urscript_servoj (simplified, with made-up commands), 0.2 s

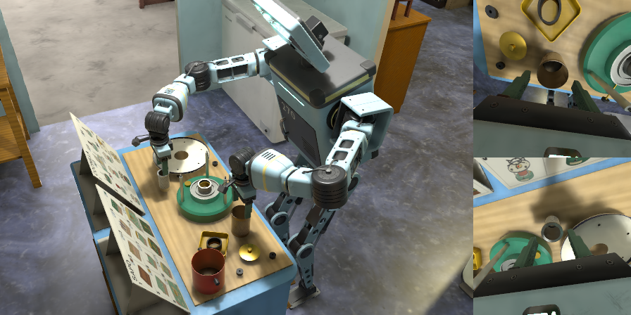R joints 101 19 -90 64 86 -85 45, 598 -138 129, 0 0 -100, -1 -100 0, 60. L joints 112 43 -106 115 -92 77 -108, 423 185 137, 0 0 -100, 0 -100 0, 82. Torso joints 473. Base. Camera 937 1118 1247, -36 -68 -64, -89 45 2
right: servoj([1.7640, 0.3337, -1.5778, 1.1126, 1.4958, -1.4827, 0.7933])
right: rq_move(117)
left: servoj([1.9598, 0.7512, -1.8541, 2.0051, -1.6124, 1.3439, -1.8884])
left: rq_move(65)
set_torso([0.473])
set_base([0.000, 0.000, 0.0000])

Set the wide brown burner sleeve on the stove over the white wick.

left: servoj([1.9451, 0.7526, -1.8569, 2.0043, -1.6282, 1.3280, -1.8870])
